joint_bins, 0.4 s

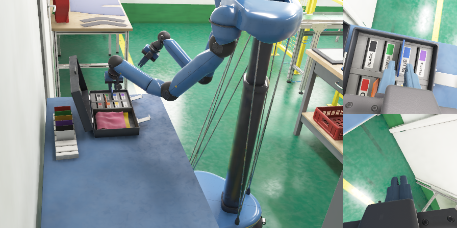R joints 22 4 123 12 -94 -107, 522 -341 140, 57 0 -82, 82 0 57, 4. L joints -20 32 77 22 -88 -46, 624 -69 103, 18 -46 -87, -93 -36 0, 20. Torso joints 657. Base. Camera 139 1868 1102, 7 -86 -50, -99 -12 8

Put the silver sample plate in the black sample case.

128 128 128 128 128 128 20 129 128 135 128 122 129 55 128 128 128 128
